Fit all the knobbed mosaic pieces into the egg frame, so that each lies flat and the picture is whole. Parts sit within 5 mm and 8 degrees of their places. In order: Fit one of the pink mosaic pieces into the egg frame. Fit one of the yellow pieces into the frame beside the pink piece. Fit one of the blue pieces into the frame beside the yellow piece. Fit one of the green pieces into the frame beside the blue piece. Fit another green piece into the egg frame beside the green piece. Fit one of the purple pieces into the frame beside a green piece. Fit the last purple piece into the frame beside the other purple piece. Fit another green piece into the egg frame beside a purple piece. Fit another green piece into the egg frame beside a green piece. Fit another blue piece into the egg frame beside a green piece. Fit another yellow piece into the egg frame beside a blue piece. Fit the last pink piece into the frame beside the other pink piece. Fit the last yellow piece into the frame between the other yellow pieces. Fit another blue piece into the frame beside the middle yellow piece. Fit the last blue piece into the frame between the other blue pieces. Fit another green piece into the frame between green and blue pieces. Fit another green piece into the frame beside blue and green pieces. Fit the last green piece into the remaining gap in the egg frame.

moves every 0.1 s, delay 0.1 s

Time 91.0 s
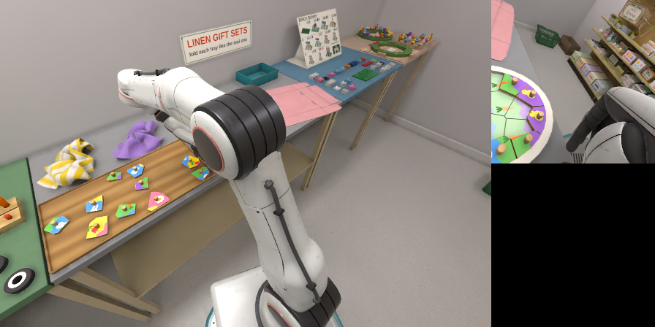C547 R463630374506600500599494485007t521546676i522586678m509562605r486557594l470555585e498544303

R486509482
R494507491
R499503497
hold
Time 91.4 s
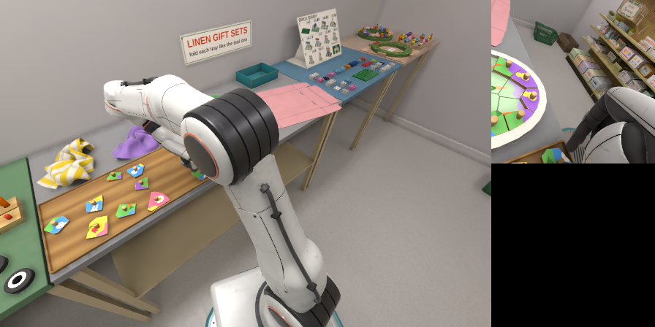C547 R459633369506600500599494484007t521546676i522586678m509562605r486557594l470555585e496544302

R501499500
hold
R501500500
R502502500
R502504500
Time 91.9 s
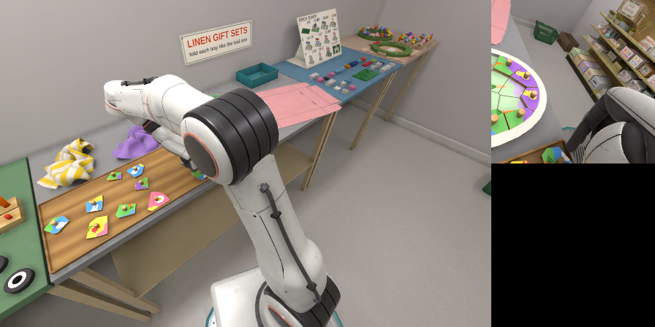C547 R459633369506600499599494484007t521546676i522586678m509562605r486557594l470555585e496544302

R501507500
R501509500t500501500i500497500
R501508499t500504500i500495500
R501505500
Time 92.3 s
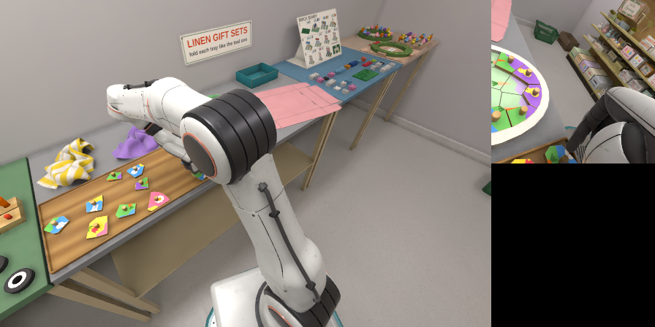C547 R459637369506600499599494484005t521547676i522585678m509562605r486557594l470555585e495545303

Ri501495500
R501500499t500503500i501495500
Ri500499500
Ri500497499m500500499l500500499
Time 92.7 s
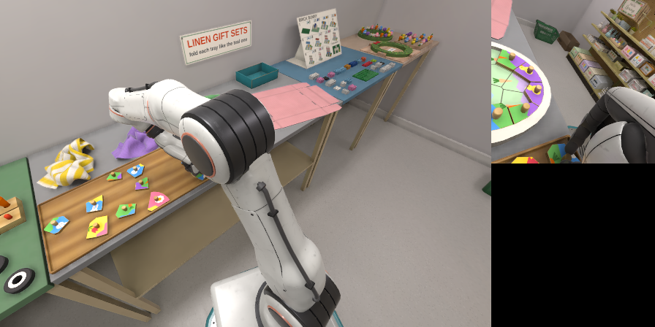C547 R459638369506600499599494484000t522550676i523581679m509562605r486557594l470555585e495545303

Rt501505498i501494497m500500496r500501497l500501497
R502498500t501508497i502490496m500499495r500500496l501500496
R502493500m500500495r500500496l501501496
R501487500t500509498m500500495r500500496l501501496
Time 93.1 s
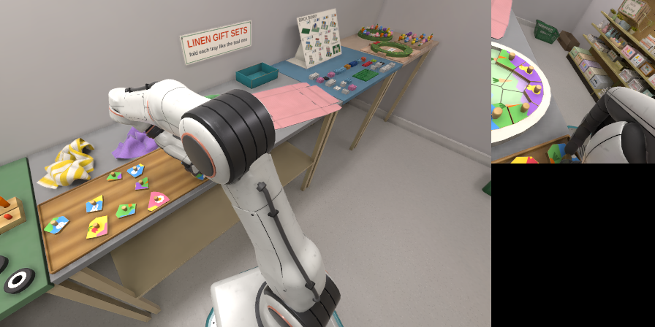C547 R459638369506600499599494484000t522550676i523579677m509562601r486557591l470556582e495545303

R502480500500499500500i501492498m500500495r500500496l501501496
R503476502500496500500t501509498m500500496r500501496
R506478507500489500500m500500496r500501496l500501497
R509484512500483500500i501491497m500500496r500501496l500501497
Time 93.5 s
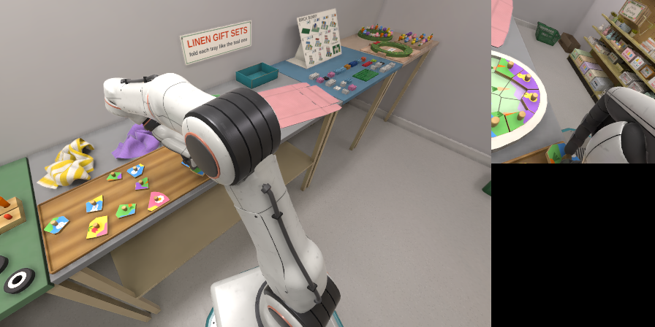C547 R460629370505600499599495489000t521551676i523580678m509562596r486557586l470557577e498543300

R512491516500476499500
R514496519500472499500m500501496r500501497l500501497
R514499520501471500500
R515499521501469500500m500501497r499502498l500501498
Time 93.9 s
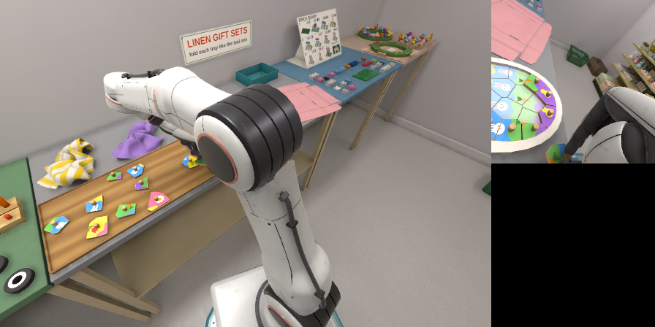C547 R465626378506600500596494526000t521551676i523579678m510563591r486558582l469558574e505538294

R515499521501469500500
R515499521502470500500
R515499520502470501500m500501499r500502499
R515498520502470501500
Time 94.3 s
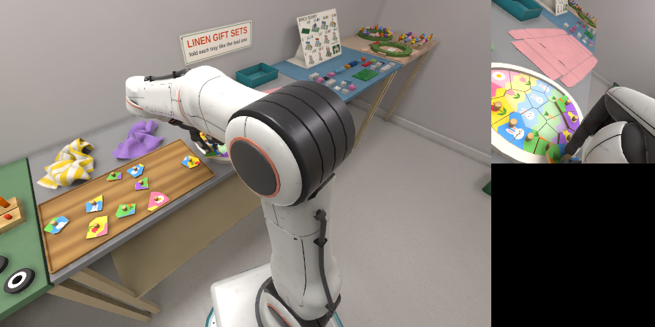C547 R470627388505600503574494567000t521551676i523579678m510563589r486559580l469559573e516534286

R515498521502470500500
R514499521501470500500
R514499520501471501500
R515499520501470501500
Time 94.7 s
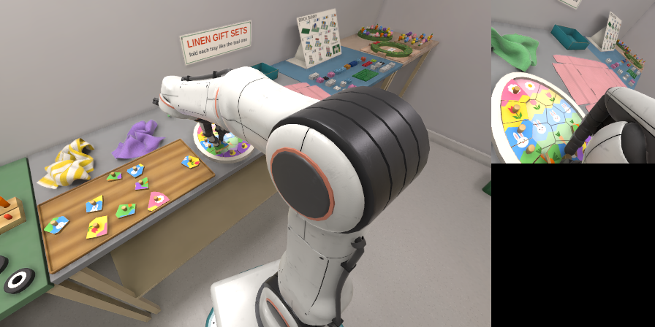C547 R476627397503600504537495593000t521551676i523579678m510564589r486561580l469559572e523533280

R514499518501473501500
R513499517502475501500
R511499516502478501500
R510499514501482501500
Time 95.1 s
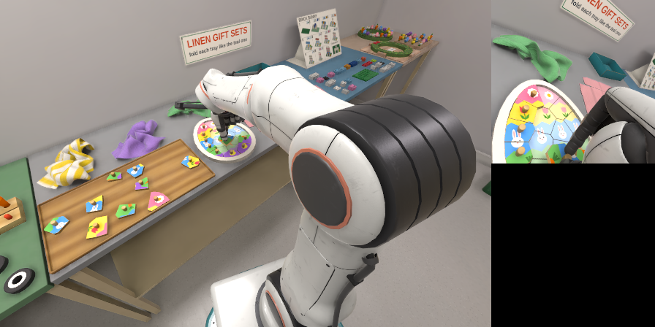C547 R481627405501600505497495600000t521551676i523579678m510564589r486561580l469559572e526532279

R509499512501484501500
R509500511501485501500
R508499511501486501500
R508499511501485501500
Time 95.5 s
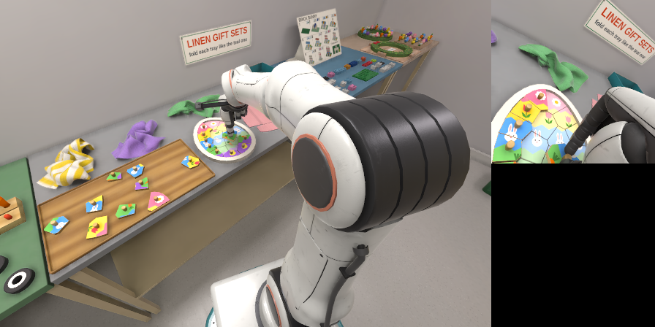C547 R484627411499600505472495596000t521551676i523579678m510564589r486561580l469559572e526533282

R508500511500484501500
R508499512500484501500
R509499513500482501500
R510499514500480501500
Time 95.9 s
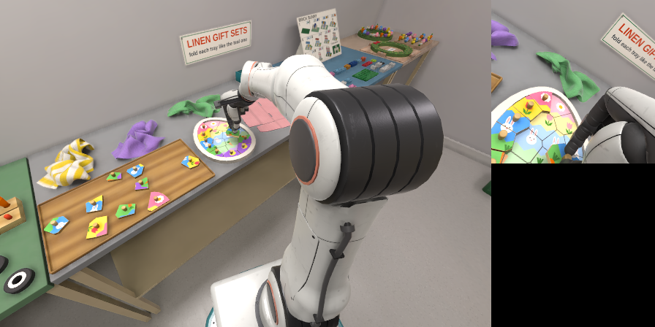C547 R487626416498600505450495586000t521551676i523579678m510564589r486561580l469559572e526534290

R511500516500478501500
R512501517500476501500
R511504516500478501500
R509507513500481501500
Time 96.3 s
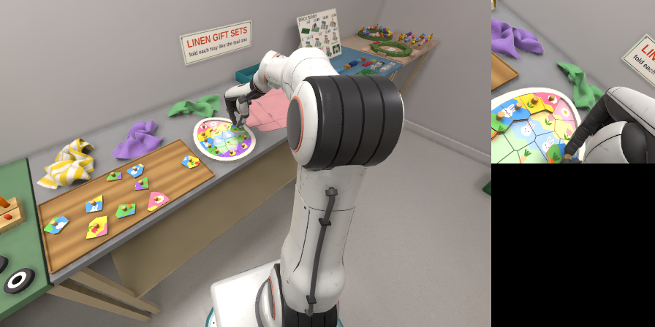C547 R491627423496600504424494565000t521551676i523579678m510564589r486561580l469559572e528538305

R506512508500487500500
R504515504499494500500
R501512500
R501509500
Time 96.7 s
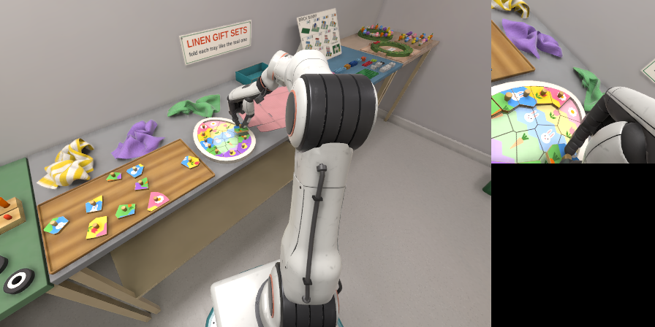C547 R493632427495600503414494551000t521551676i523579678m510564589r486561580l469559572e529542313

R500504499501500500500
hold
hold
hold
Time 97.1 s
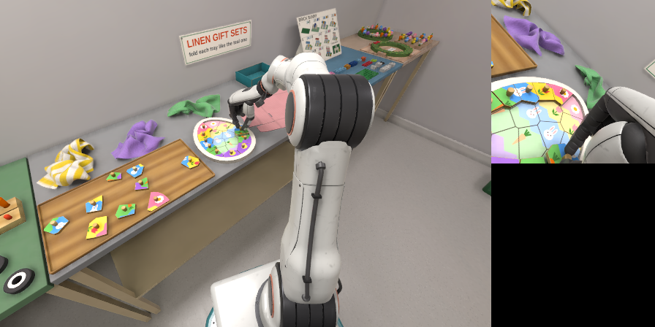C547 R493634427495600503414494551000t521551676i523579678m510564589r486561580l469559572e529542313

R500500499
hold
R500502499
R501504499
R501504499
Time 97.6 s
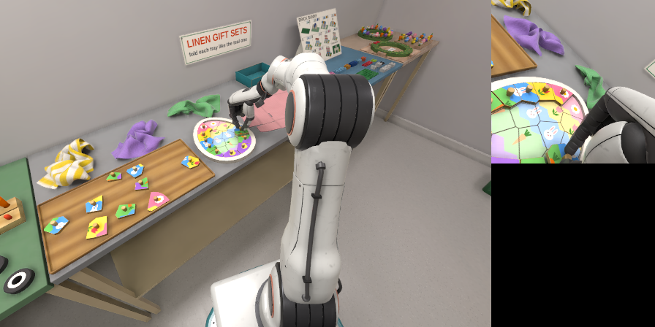C547 R493635427495600503414494551000t521551676i523579678m510564589r486561580l469559572e529542313

R502503499
R502502499
R502501499
R501500499
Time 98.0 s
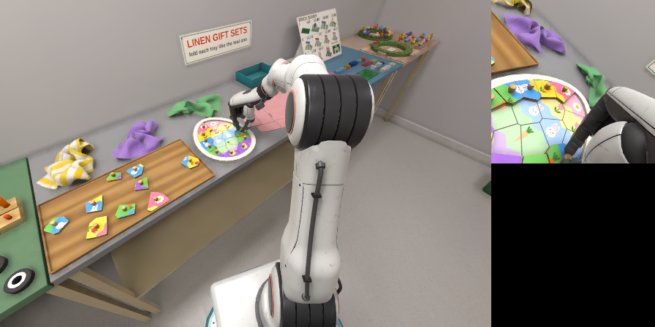C547 R494637427495600503414494551000t521551676i523579678m510564589r486561580l469559572e529542313

Rt502509497i501492498
hold
hold
R501500499500499500500t501504499i501496498
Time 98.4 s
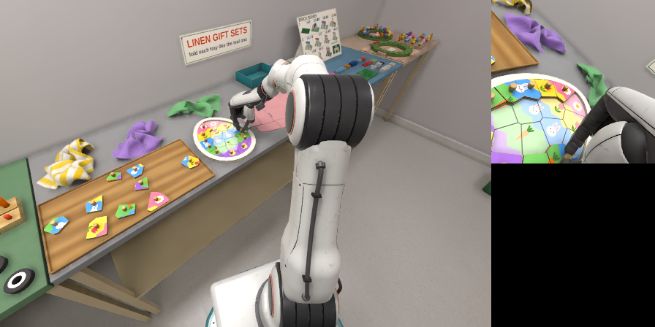C547 R494637427495600503414494551000t522551676i523580679m510564589r486561580l469559572e529542313

Rt500499500i500500499
Rt500499500
Rt500498500i500501500
Rt500498500i500502500
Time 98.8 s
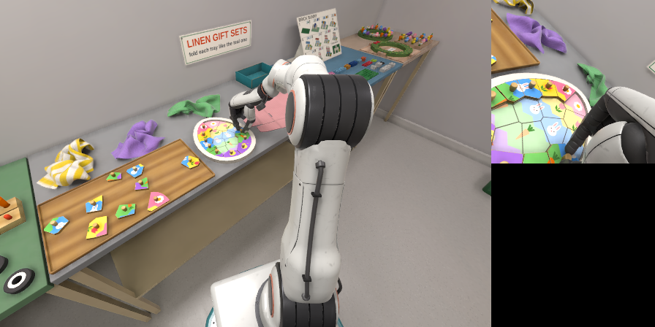C547 R494637426495600503414494550002t522550676i523581678m510564589r486561580l469559572e529543314

Rt500497500i500503500
Rt500497500i499504500
Rt500499500i499504500m500498506r500499502l501498504
R500495499m500499506r500497509l500498504
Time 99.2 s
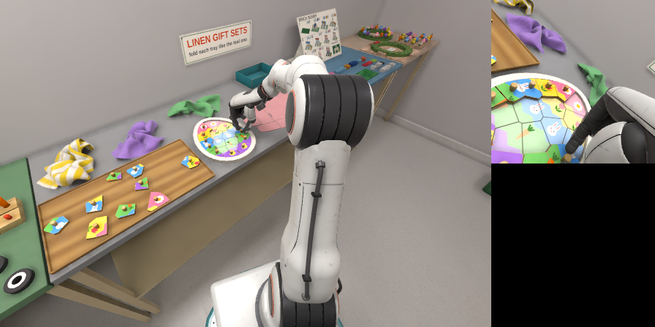C547 R494637426495600503414494550007t522546676i522584678m510564589r486561580l469559572e529543314

R500491499m499498511r500499507l501498508
R499486498m499500507r500499504l501499507
R496483496t500499500m499501506r500500503l500500505
R488484490m500500503l500500502
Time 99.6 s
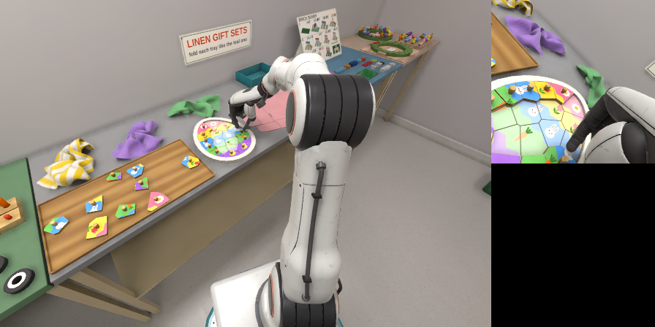C547 R493633426494600503414494550006t522547676i522587678m509562600r486559588l470556581e529542312

R479489483m500500503r500500503l500500502
R468494474m500500503r500500503
R460497468500499500500m500500503r500500503l501500502
R454499464r500499502l501499501
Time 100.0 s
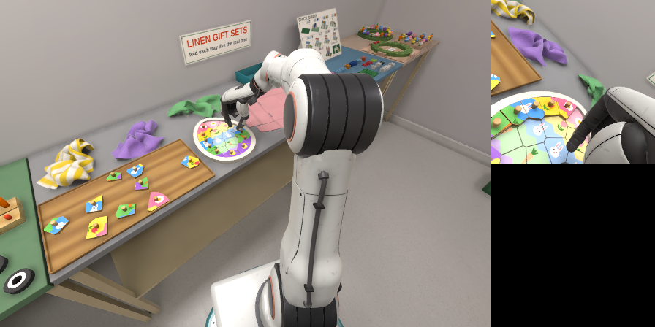C547 R483629418495600503414494550008t522546676i522587678m509562603r486558591l469556583e525538302

R454499463m500499502r500499502l501499501
R454499462
R453498462
R454498464
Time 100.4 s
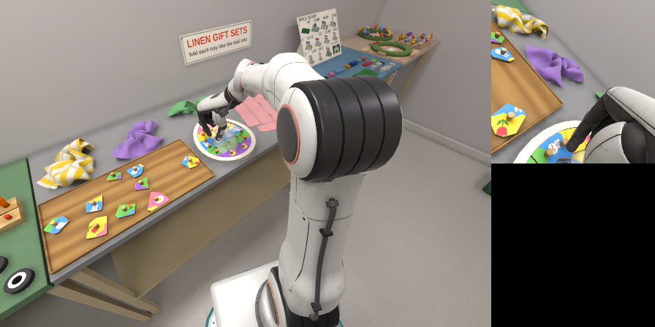C547 R462629401495600503414494550007t522546676i522587678m509561606r486557594l470555585e523534291

R454499463
R454499463
R455499464
R454499463
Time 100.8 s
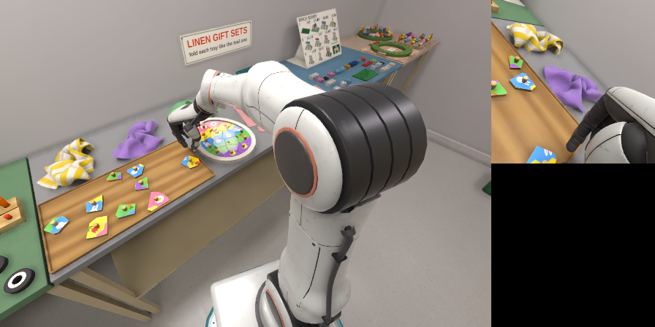C547 R442629385496600503413495550007t522546676i522587678m509561606r486557594l470555585e522533284

R454499463
R455499464
R455498464
R454498463500499502500
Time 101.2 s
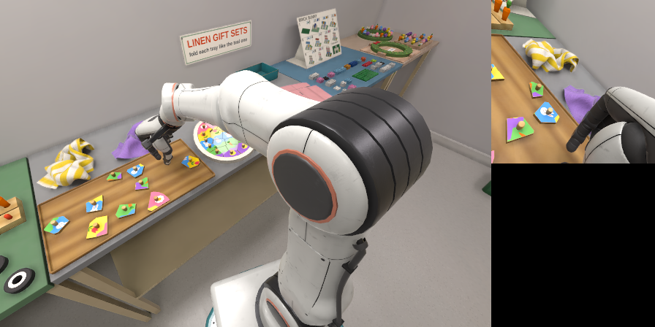C547 R422629369496600503413495550007t522546676i522587678m509561606r486557594l470555585e520533281

R454499463
R455499464
R454499464
R454499464
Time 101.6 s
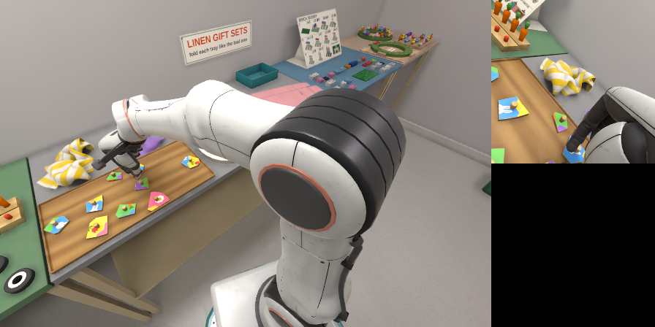C547 R402629353495600504413494549007t522546676i522587678m509561606r486557594l470555585e515534281

R456501465
R462505469
R471509475
R481509484
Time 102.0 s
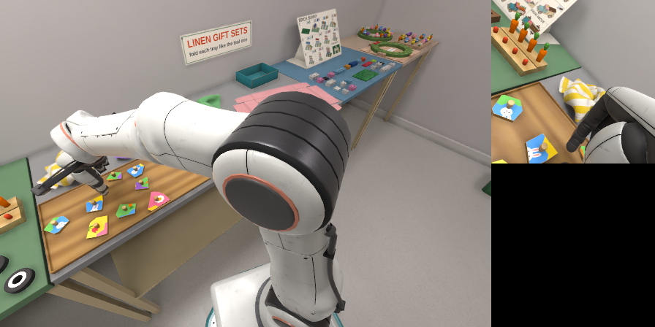C547 R384631339496600504413494549007t522546676i522587678m509561606r486557594l470555585e506536282

R492506493
R498503498
hold
hold
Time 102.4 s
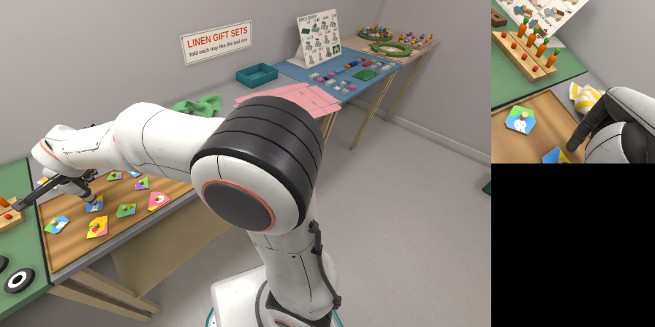C547 R380633335495600503413494549007t522546676i522587678m509561606r486557594l470555585e504536283

hold
hold
hold
R501499501
hold
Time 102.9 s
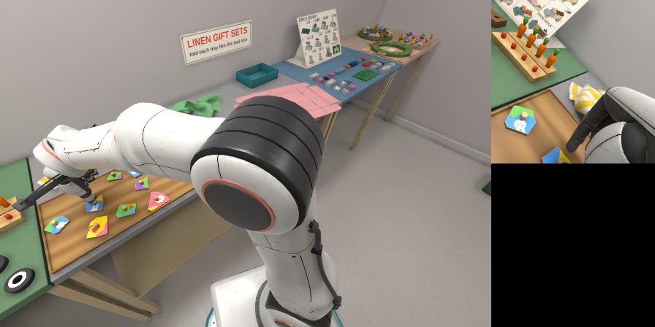C547 R380633335495600503413494549007t522546676i522587678m509561606r486557594l470555585e505536283

hold
hold
R502501499
R502504499
R501507499
